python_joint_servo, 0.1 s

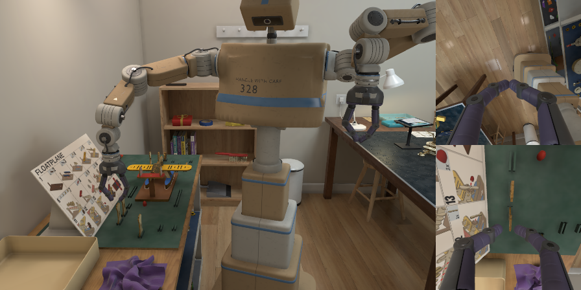R joints 80 45 -114 57 -60 10 -1, 426 -471 114, 0 0 -100, -30 95 0, 18, tips 0 -18 146, 0 17 146. L joints 131 46 -115 115 -83 27 -115, 347 321 393, 0 0 -100, 0 -100 0, 0, tips 0 9 145, 0 -5 146. Torso joints 610. Base. Camera 1321 240 667, -90 -32 -31, -33 94 -1
right.servo_j([1.404, 0.777, -1.987, 1.001, -1.044, 0.174, -0.013])
right.gripper.move(0.018)
right.move_thumb(0.000, -0.018, 0.146)
right.move_index(0.000, 0.017, 0.146)
left.servo_j([2.286, 0.795, -2.011, 2.007, -1.454, 0.472, -2.011])
left.gripper.move(0.000)
left.move_thumb(0.000, 0.009, 0.145)
left.move_index(0.000, -0.005, 0.146)
torso.move(0.610)
base.move(0.000, 0.000, 0.000)

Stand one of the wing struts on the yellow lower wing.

right.servo_j([1.404, 0.777, -1.985, 1.006, -1.044, 0.167, -0.006])
left.move_thumb(0.000, 0.006, 0.144)
left.move_index(0.000, -0.001, 0.144)
